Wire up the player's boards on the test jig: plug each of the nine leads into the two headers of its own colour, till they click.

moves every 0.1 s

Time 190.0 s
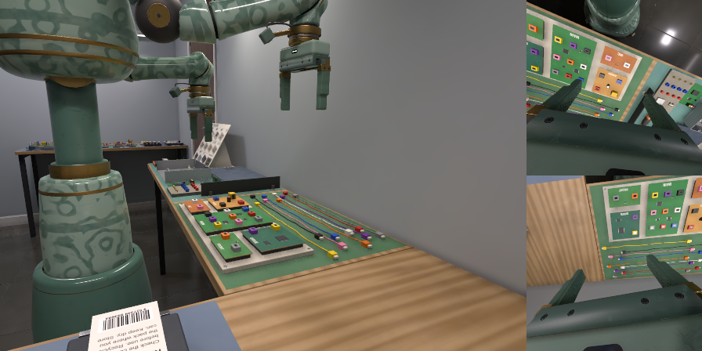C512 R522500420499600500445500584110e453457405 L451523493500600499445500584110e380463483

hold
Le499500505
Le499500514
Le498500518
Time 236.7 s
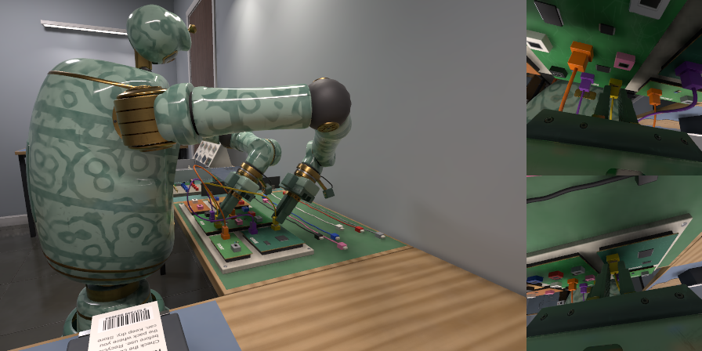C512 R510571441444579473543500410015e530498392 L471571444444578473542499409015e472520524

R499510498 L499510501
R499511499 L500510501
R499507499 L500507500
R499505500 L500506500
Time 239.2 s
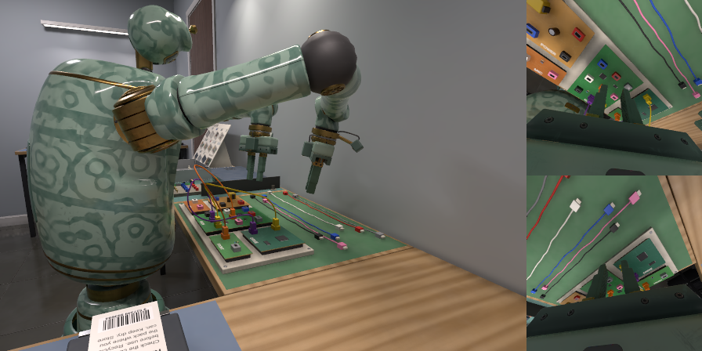C512 R533552443481598501490499401025e526482374 L495551476491599486586501448025e461496545

R518510494496521483500 L517503535517479491500
R516512494495521483500 L516505536517479493500
R514513493493521483500 L515507536517479494500
R513514492492521483500 L513509535518479496500
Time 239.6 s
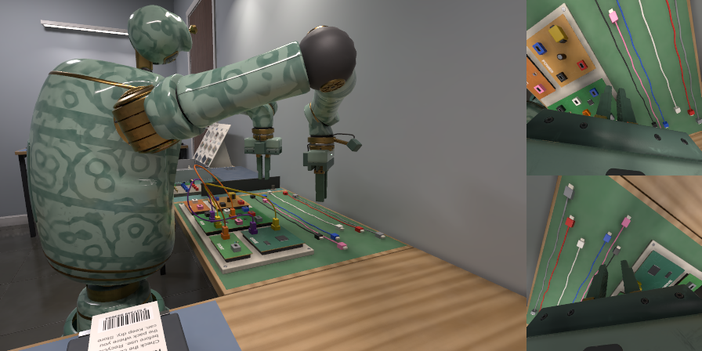C512 R539556441503600498464499407025e525481374 L501553490501600507597500474011e460490545

R511514491491521484500 L511512534519479497500
R510515490490521485500 L509515533519479499500
R508515491488521485500 L507518532519478500500
R506515491487521486500 L505521529519478502500
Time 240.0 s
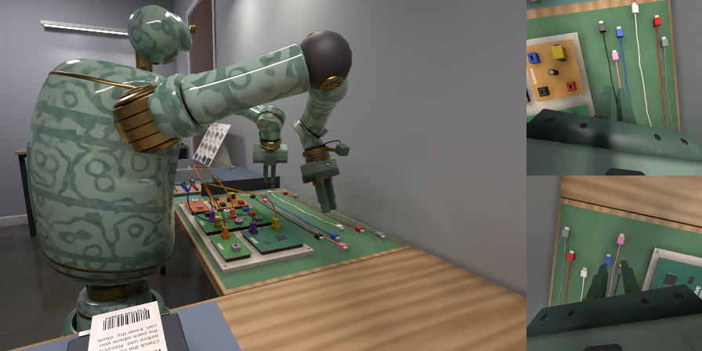C512 R544563437523595480436499423025e526480385 L506559505497594533600501506011e463489540

R505516490486522488500 L502524526518479503500
R504517490486520489500 L500525522517482504500
R503517491487518491500 L498524517514485504500
R502514493490514493500 L497519511510488503500
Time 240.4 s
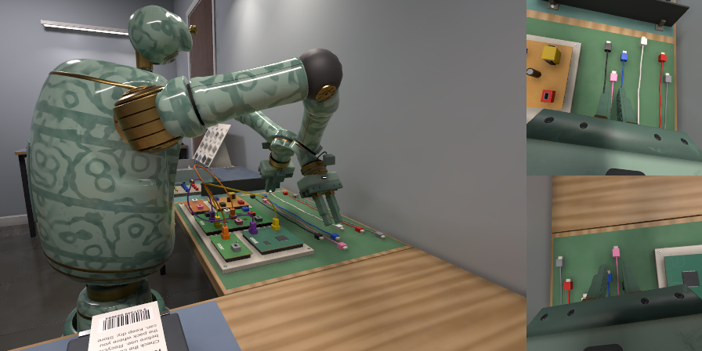C512 R547570433529584454416499446025e526485400 L506569515480582553594501535011e470494530

R501510495493510496500e501516515 L498513506506493501500
R500506497496505498500e502514506 L498508502503497501500
Re501506502 L499503500
hold
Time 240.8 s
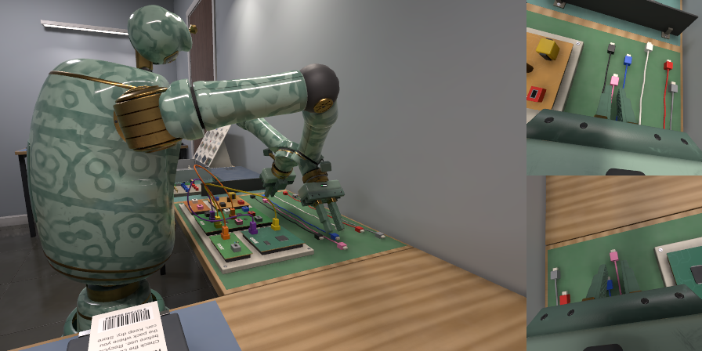C512 R547574432527577443410500457025e527489404 L506574518472577557590500544011e472498527

hold
R499500499500500500500
R501503495496501498500 L498504502
R503507489489501495500 L497513505502499500500
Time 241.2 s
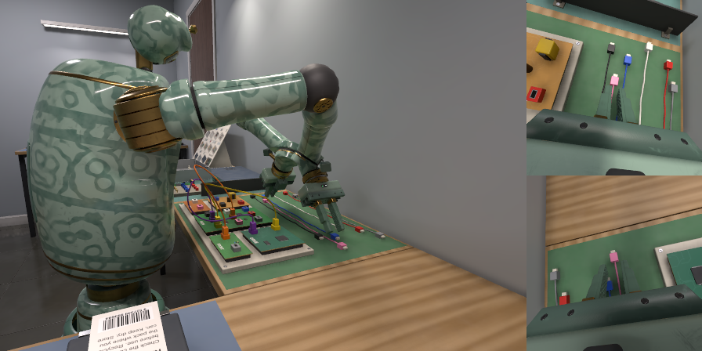C512 R548575431528576441410500457025e527490405 L506575518472577557590500543011e472498528

R504510486486501494500e498516518 L497517507503499501500
R505512487488500494500e499519514 L498515505504500502500
R504512489492500496500e500517509 L498509502
R502510493496500498500e500511505
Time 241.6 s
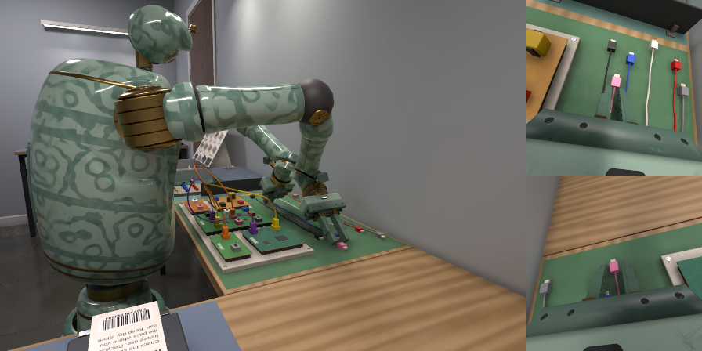C512 R550580425533562429409500458025e526496411 L505581520470574561590500544011e473503526

R501506497
hold
L500500500501500500511
hold
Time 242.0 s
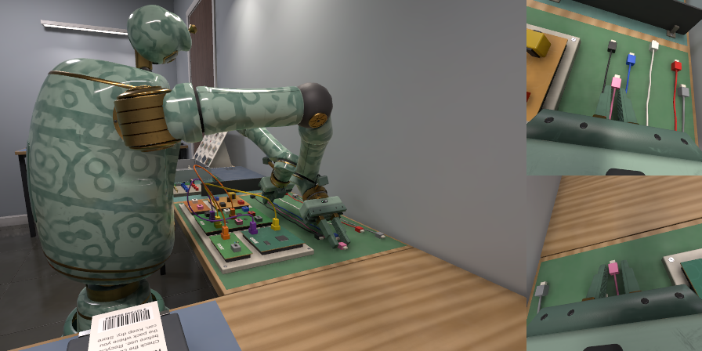C512 R550581425533561428409500458025e526497412 L504581521470574561590500544022e473503526

hold
hold
L499500502502500501500
L497499506505500503500
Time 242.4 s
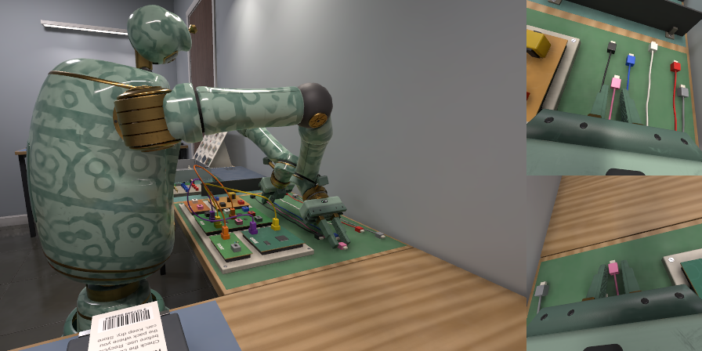C512 R550581425533561428409500458025e526497412 L504581521470572562590500544022e473503525

L495499510508500504500
L494499511510500504500
L495499509508500503500
L498501504504500502500
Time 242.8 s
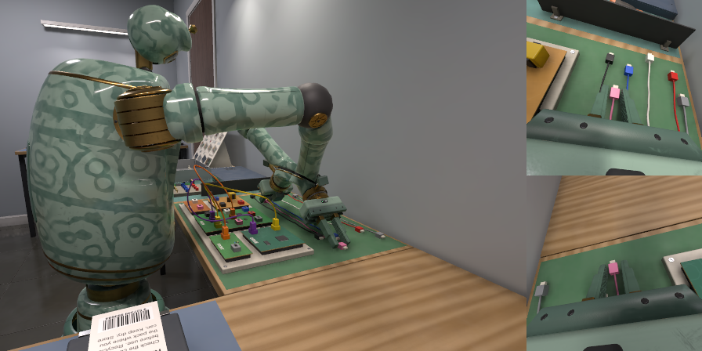C512 R550581425533561428409500458025e526497412 L502581525466562570590500544022e474503521

hold
hold
hold
R499503500501500500475 L500501500500500500478
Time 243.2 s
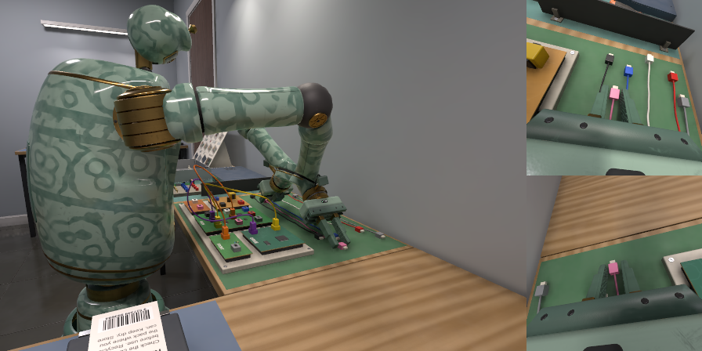C512 R550581425533561428409500458024e526497412 L502581525465562571590500544022e475504520

hold
hold
hold
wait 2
R501496502503497502500 L502495499497503498500
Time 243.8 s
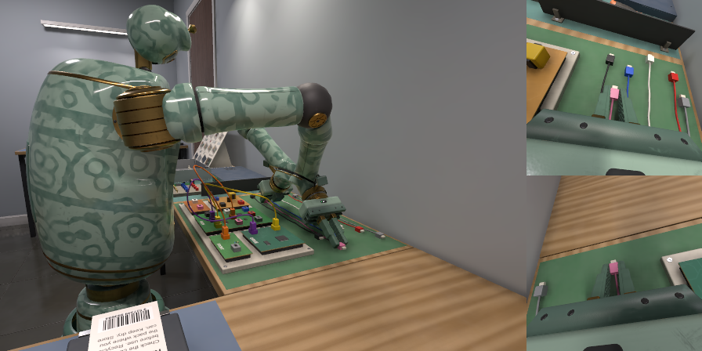C512 R549581425533561428409500458015e526498412 L502581525465561571590500544015e475504520

R501487503506494503500 L502486498494506497500
R498472505510489506500 L501472496490511496500
R494462507514484508500 L499462492485515496500
R490456510516481511500 L498456489482518496500
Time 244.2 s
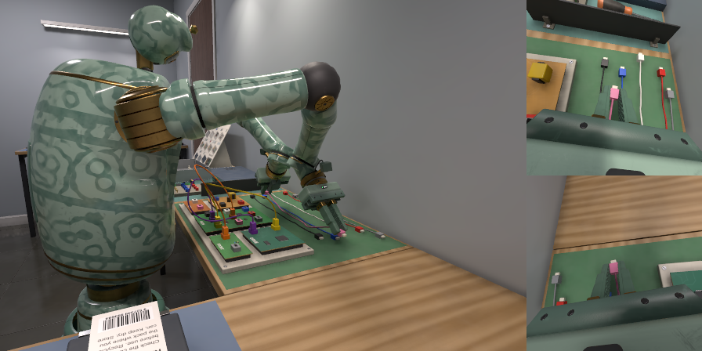C512 R549573427537571440415499447015e527486401 L503573524477571567594500533015e470492530

R488456512516480513500 L496456488480520497500
R484456514515479515500 L491456486479521498500
R479457515515479516500 L487457484478522499500
R473460516513479517500 L482460481478521501500
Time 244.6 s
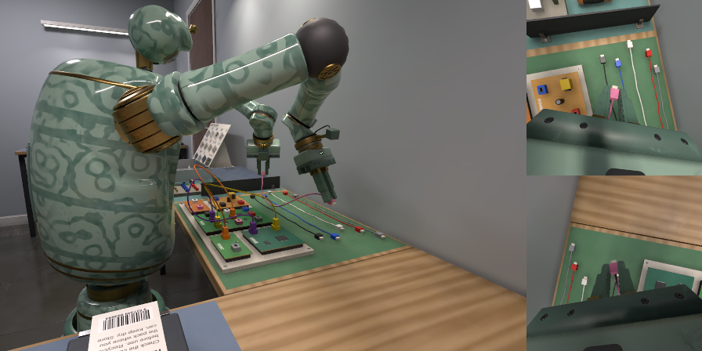C512 R542552433533590473438500421015e524475380 L500552517501590543600500499015e455480546

R468463516512479518500 L478464478479521503500
R464468517510478519500 L472469476479521506500
R459474518509479520500 L467474475480521507500
R455481518507479521500 L463481474480521508500
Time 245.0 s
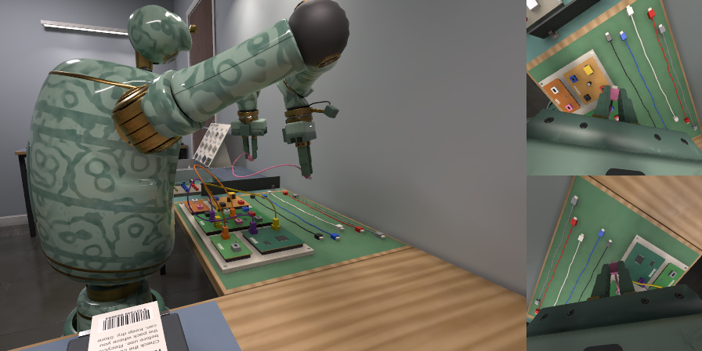C512 R527538440512599495466500406015e521473370 L489538507505599513595500468015e442478557

R452488518505479522500 L460488473481521510500
R450496518504479522500 L457497472482521512500
R450504517502479522500 L456505472482521514500
R452513514500479523500 L456514474482521515500
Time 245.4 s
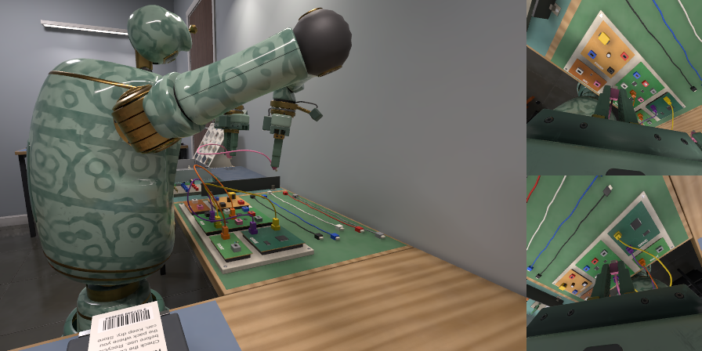C512 R506535446483598500497499400015e524476375 L471536495490599487580500440015e436484563

R454521513499479523500 L458521477483521517500
R460529510497479523500 L462529480485522518500
R467536507496480521500e509529536 L468536483487521518500
R475543504495482518500 L476543488490518516500
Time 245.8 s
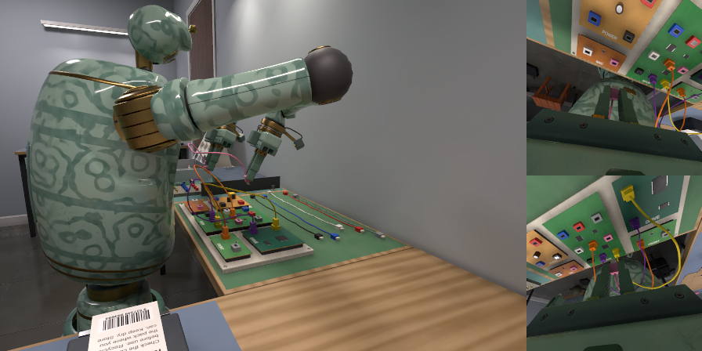C512 R490547450454588486528499404015e528487388 L455547486461588473557500418015e440497563

R483547502496486514500 L483547493492515513500
R491544500497491509500 L490544497495510508500
R496537499499495505500 L495537499498505504500
R498524499 L498524499
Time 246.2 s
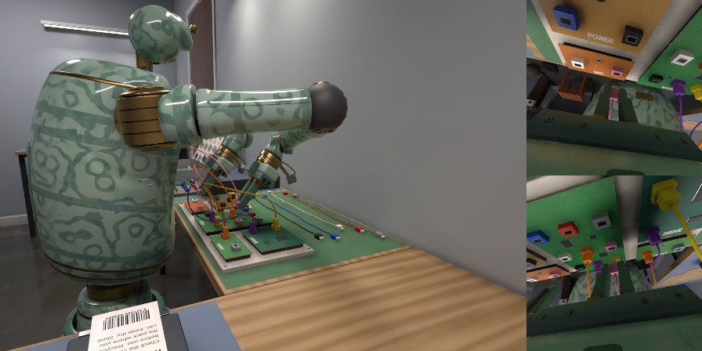C512 R485565451444579474543500410015e529500397 L451566484445579473543500410015e445510560

R499512500 L499512499500500500500
R500504500
hold
hold
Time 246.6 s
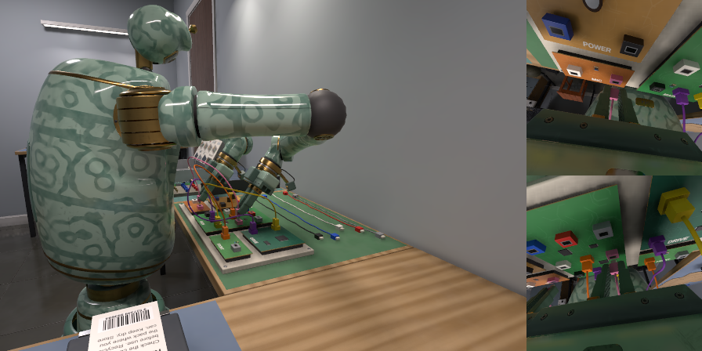C512 R485569451444579474543500410015e529502398 L450569484445579473543500410015e445512560

R499499500
L500500500
R500501500 L500502501
R501502500499500499500 L501503501500501500500
R500503500 L501504500
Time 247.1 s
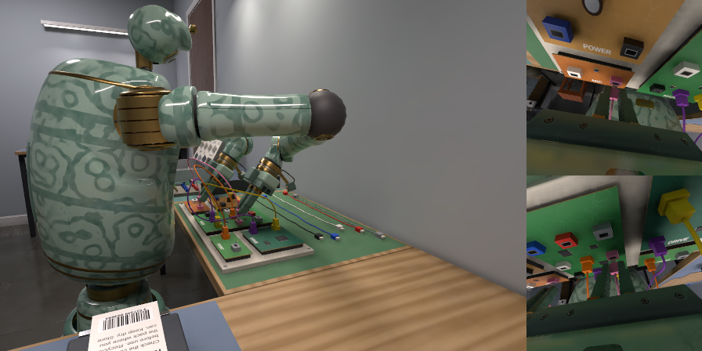C512 R485569451445579473543500410015e529502398 L451570485444579473543500410015e445512560

R500504500 L500504500
R499507500 L499506499
R499508500 L500508500
R500507500 L501507500
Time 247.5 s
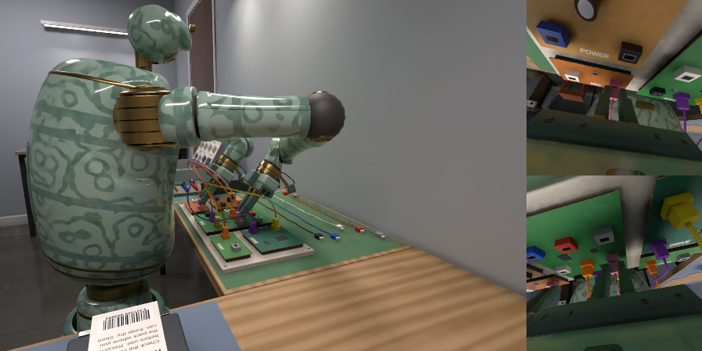C512 R485571451445579473543499410015e529503399 L451571484444578473543500409015e445513560

R500507500 L501507500
R500508499 L500507501
R499509498 L498507501
R499511498 L499506501
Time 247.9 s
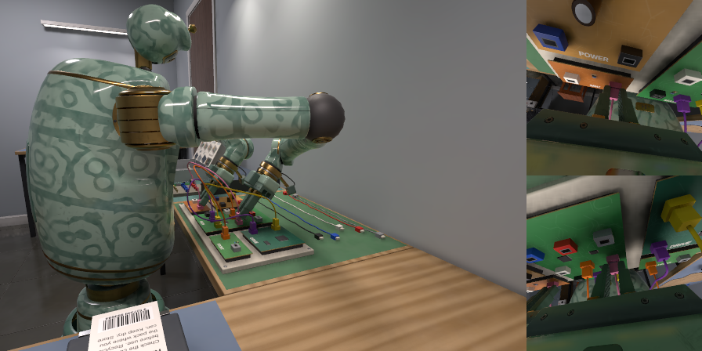C512 R485572451444579473543500410015e529504399 L451573484444578473543499410015e445513560

R499508499 L500508501
R499507500 L500507500
R499505500 L500506500
hold
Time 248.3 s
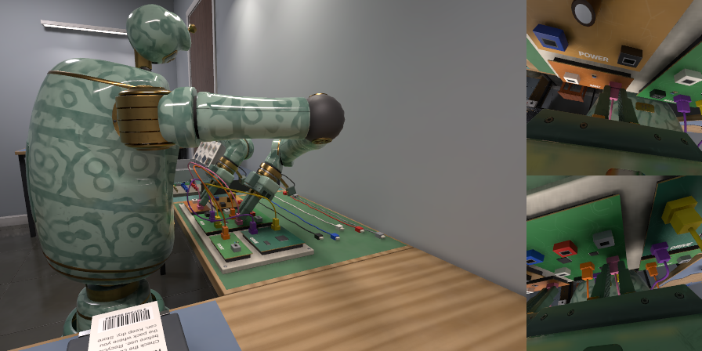C512 R485572451444578473543500410015e529504399 L451573484444578473543500410015e445514559

hold
R499505500500500499510 L500506500501500499510
hold
hold
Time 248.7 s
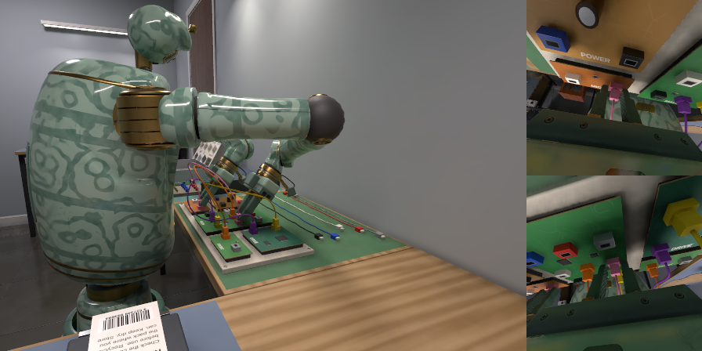C512 R485573451445579473543499410025e529505399 L451573485443578473543500409024e445513560

hold
R502497500 L501502498
R504492501 L503498499
R508483503 L507487502
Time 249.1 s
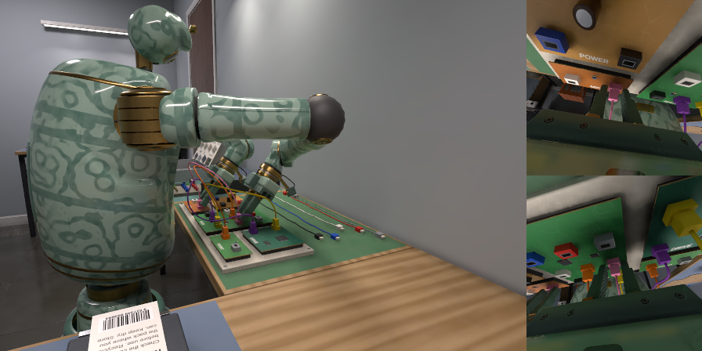C512 R485573451445579473543499410025e529504399 L451573485444578474542500409025e446513559

R512473505 L512474506
R516466506501502499500 L517467510501498498500
R519465506501504497500 L521465512502495497500
R522470505502508494500 L522469513503491494500
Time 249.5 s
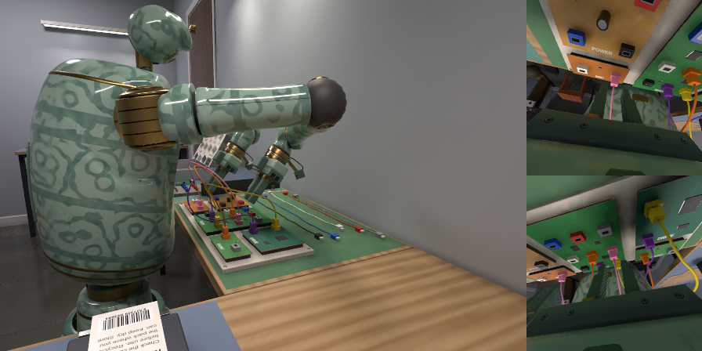C512 R491561453445580475541500409025e529495398 L457562488446580473544500410025e445505561

R522478504503513490500 L523477515505487490500
R522485504504516486500 L524484516508483488500
R522490504504518484500 L525489516510481487500
R523494503503520483500 L525493518512479486500
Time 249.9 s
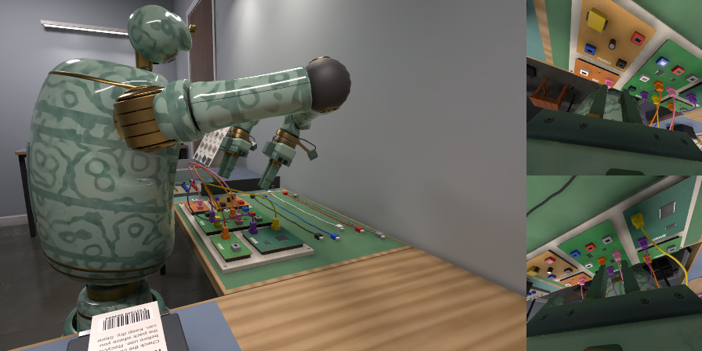C512 R501552455456589489522499403025e529489389 L467553495464589472562500422025e438498564

R525496502502520483500 L525496520513478487500
R525499501500520483500 L525498521514478488500
R526501500498520482500 L525500522516478489500
R526504498497520482500 L524502523517478490500
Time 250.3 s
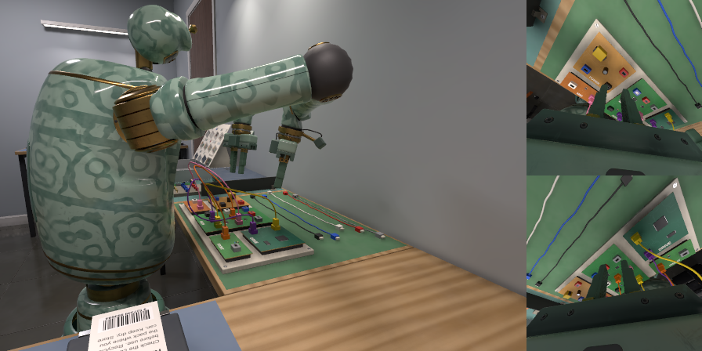C512 R513551456482598501489499401025e527484385 L479551505491599486586501450025e435493565

R525506497496521483500 L523504524517479491500e506486494
R524508496495521483500 L521508525518479493500
R523511495494521483500 L519510525518478494500
R521514493492521483500 L517512524519478496500
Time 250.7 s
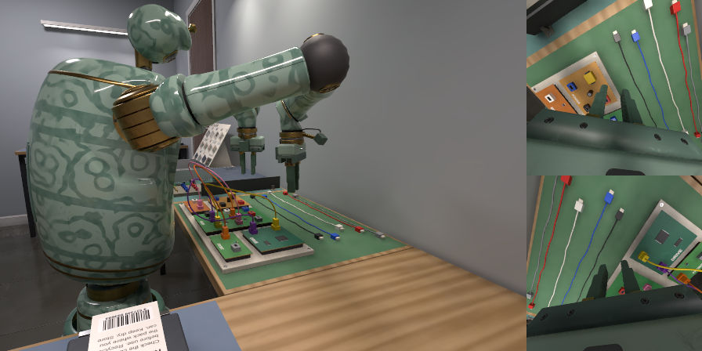C512 R524555455507600496458499409025e526481388 L489554516502599512598501480025e439489562

R519515493490521484500 L514514522519479497500
R517516492489521484500 L511517521519479499500
R515517491488522485500 L508519519518479500500
R512518490487522486500e495504538 L505520517517480502500
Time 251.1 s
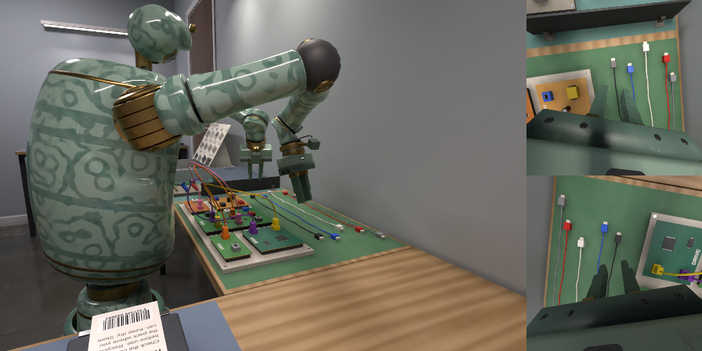C512 R531562452525594476432499427025e525480400 L494561525495592538599501512025e449488555

R509519489486521488500e494508539 L502521515517481503500
R507519490486520490500e494513536 L500521513516482503500
R505519491487517491500e494516532 L498520510513485503500
R503517492490513493500e495516525 L497518507509489503500
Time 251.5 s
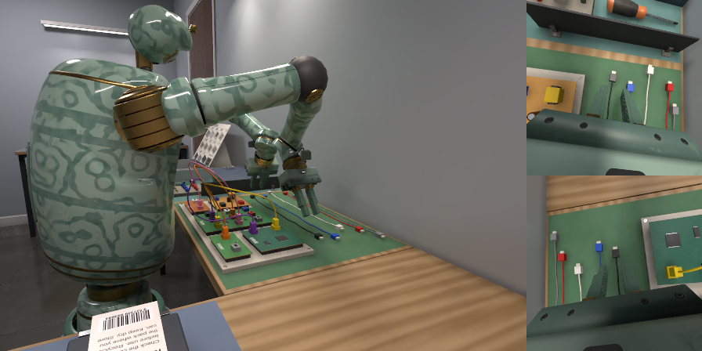C512 R535570448528582450413500450025e522485415 L494571531478581554593500538025e459493546

R502512495494509496500 L498513505506493502500
R500506497497505498500 L499506503503496501500
L499502500
hold
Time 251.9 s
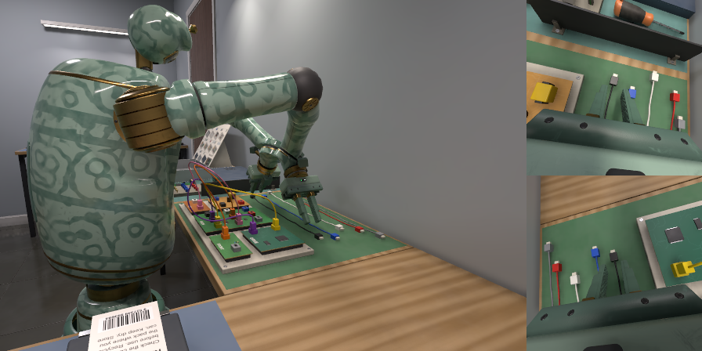C512 R535574446527577442409500458025e521489419 L493574532472578557590500544025e462496544

R500500500
hold
R501503495496500499500 L497502504504502502500
R503508489489499496500 L493507510511504505500
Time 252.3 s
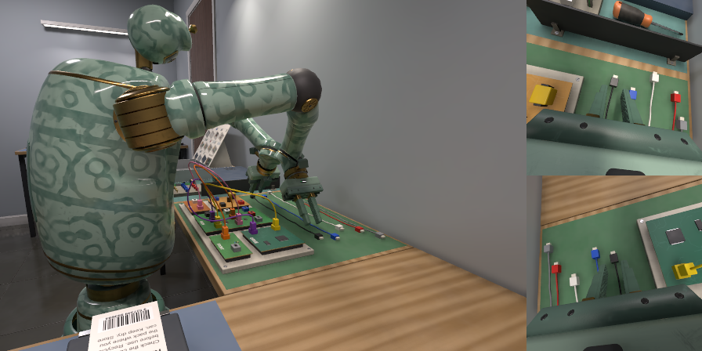C512 R536575445528574439409500458025e521489420 L492575533471574560590500543025e462496543

R505511486486499494500e495517517 L492510512514504506500
R506512487487499494500e497521512 L493512512513502505500
R504512489492500496500e500520506 L495511509509501503500
R502510494496500498500e501515501 L497509506
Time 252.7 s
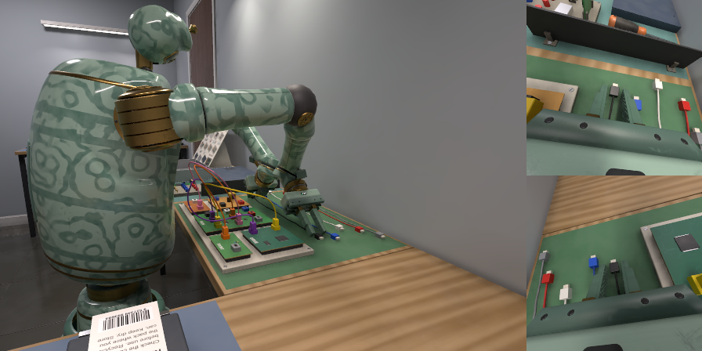C512 R538580440533562429410500457025e520497425 L490580538469562572592500540025e467499537

R501506497e502509498 L498507503
R500503499 L499503501500500500500
R500503499501500500475 L499502501500500501475
hold
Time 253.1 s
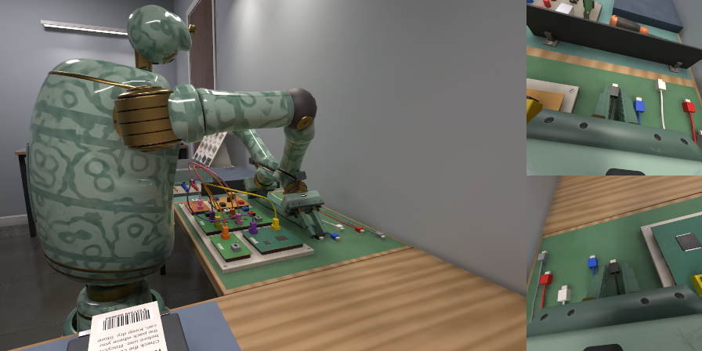C512 R538581440533561428409500458015e520499425 L489581538468561572592501540015e467500537

hold
L501502501
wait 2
R501497501503497501500 L502496500497503498500
R501490502505494503500 L503489499494506497500
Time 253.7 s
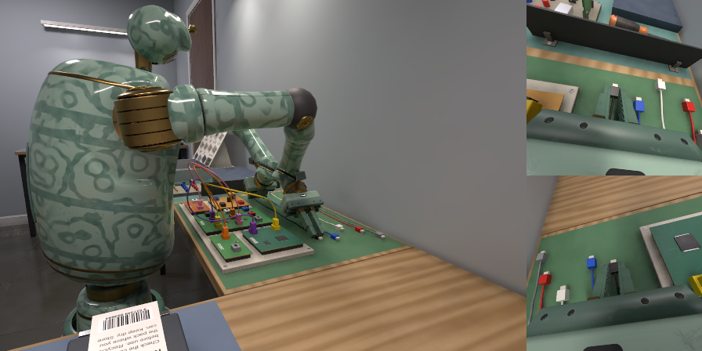C512 R538581440534562430410500456015e521498424 L490581538470562572592500538015e466500538

R499477504509490505500 L502477496489511497500
R495467506512486507500 L501467493485515497500
R492462507514483509500 L501462490482517496500
R490462508514482511500 L502462489480519497500
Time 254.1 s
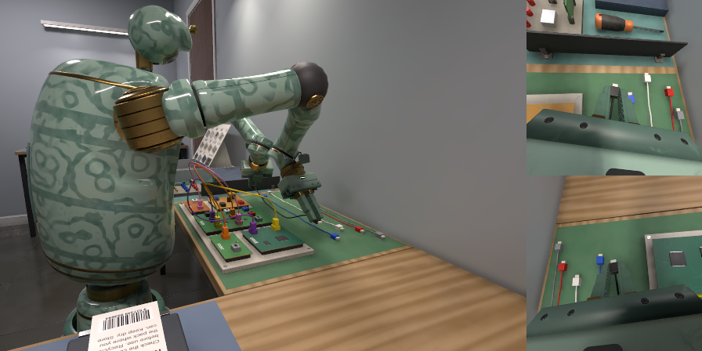C512 R537570442539574445418500442015e524485412 L491570536485575564598501522015e456488548

R487462509514482513500 L500462487480520499500
R483463509514481514500 L498462484480520500500
R478464509513480516500 L496463481479520502500
R474466509512480517500 L494465480479520503500
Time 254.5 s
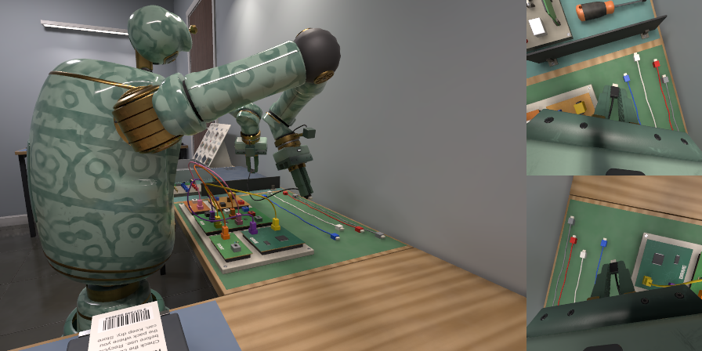C512 R529552446532592476441500419015e524475393 L491552529504593537599501488015e440481559

R468468510510480518500 L491468478480519505500
R463471510509480519500 L489471475481518506500
R459475509508479520500 L487475473483518507500
R457480508507479521500 L486480473484517508500
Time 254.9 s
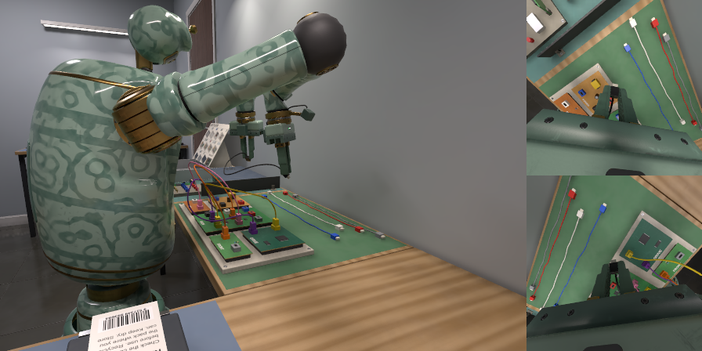C512 R514540450511599496469500405015e524474382 L486539519503600508592500461015e432480563

R453486507505480521500 L484487472485516509500
R450491507503480522500 L482493471486515509500
R448496506501479523500 L481500471486515510500
R448501504500479523500 L480507471486516511500
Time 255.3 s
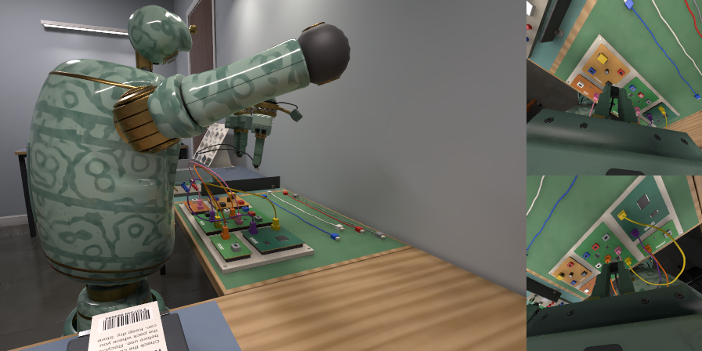C512 R494535452481598500499499400015e526479383 L479536506491599488580500441015e433482564

R451508503498479522500 L481514473487517513500
R454513502497480521500 L481521475487518514500
R460518502496482520500 L482528479487518515500
R467521501495484518500 L484533483488519516500e523523490
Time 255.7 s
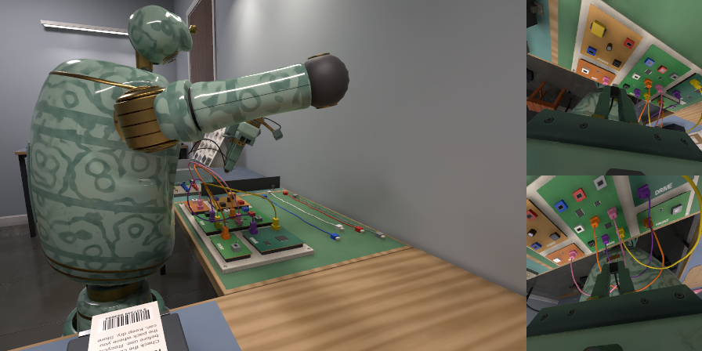C512 R475540453455588486528500404015e528489394 L472544496467591474562500421015e440490562

R476522500495487514500 L488539488491517515500e523523488
R485520499497490509500 L492543493493513512500
R491516498498494505500 L495541496496508507500
R496510499 L497534498498504503500
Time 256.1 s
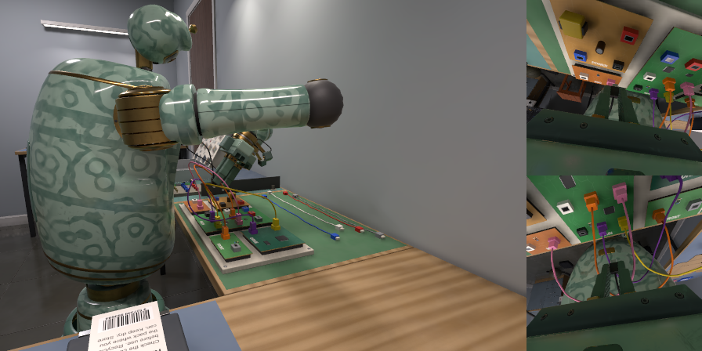C512 R468548453445579474543500410015e528497402 L468561492446579473545500411015e449501557

R498505500 L499522500
R499502500500500500500 L499511500500501500500
L499504500
hold
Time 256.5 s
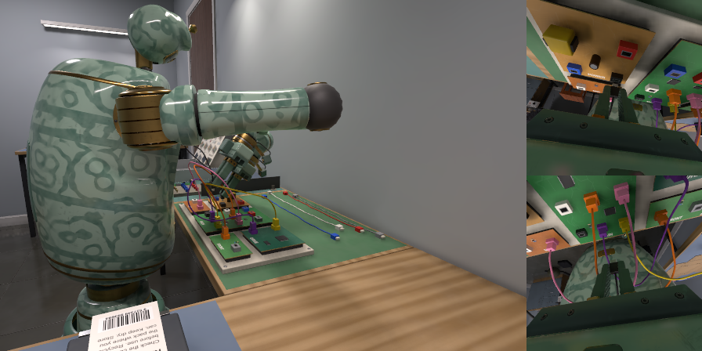C512 R467550453445579473543500410015e528498402 L468568492444579473543500410015e450505557

hold
L500501500
L501503501
L501504500
L500504500
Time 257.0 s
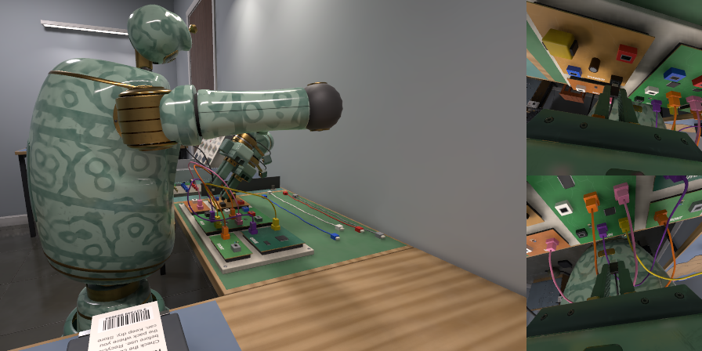C512 R467550453445579473543500410015e528498402 L468569492444579473543500410015e450505556

L499506499
L500508499
L501507500
L501507500
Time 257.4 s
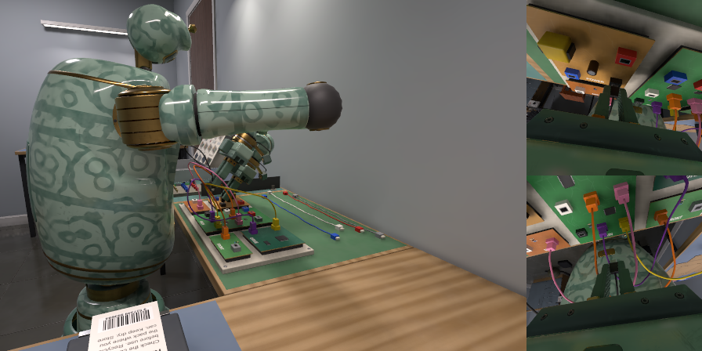C512 R467549453445579473543500410015e528498402 L468570492444578473543500410015e451506556

L499508500
L498509501
L499511501
L500509500
